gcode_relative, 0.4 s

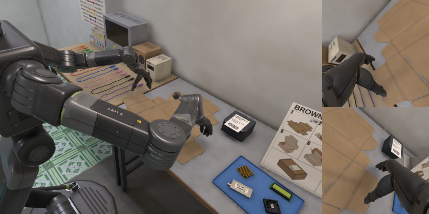R 521 -375 878, -18 2 -98, 97 -14 -18, 96, tips 15 -12 123, 21 106 124, 4 106 125, -13 107 122, -28 104 102. L 584 66 878, -17 3 -98, -97 14 17, 96, tips 15 12 123, 21 -106 124, 4 -106 125, -13 -107 122, -28 -104 102. Base. Camera -87 -734 1555, 57 54 -61, 72 -69 6

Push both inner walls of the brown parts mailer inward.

T1 G91 G1 X-4.1 Y-2.0 Z-36.1
T2 G91 G1 X-3.4 Y-2.5 Z-35.9
